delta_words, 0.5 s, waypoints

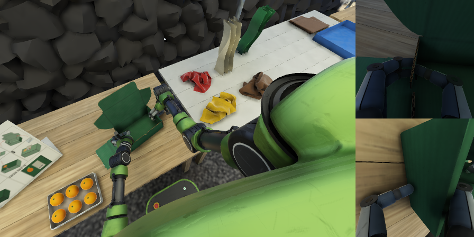R -156 853 488, -48 80 -37, -56 -60 -57, 11, tips 0 -11 124, 12 18 130, -12 16 132. L -359 827 355, -60 54 59, 71 3 70, 0, tips 0 5 127, 12 -8 131, -12 -9 129. Base. Head -29 60. Camera 1669, 0 87 50, 100 0 0

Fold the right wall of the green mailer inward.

R left 2 up 20 near 6 tipaway 3 tipright 4 open 67t500464519i500537516m500539511 L down 3 tipaway 1 tipleft 1t500485489i500514491m500518486 B500500500
